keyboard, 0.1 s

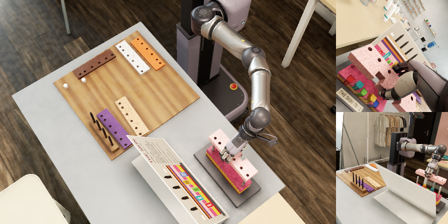R 209 1358 495, -1 100 0, -80 0 -60, 50, tips 12 8 104, 18 70 105, 4 70 105, -11 71 102. Base. Camera 1576, -2 90 45, 100 2 0

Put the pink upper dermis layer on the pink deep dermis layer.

> f1 x15 thumb 0 -1 0
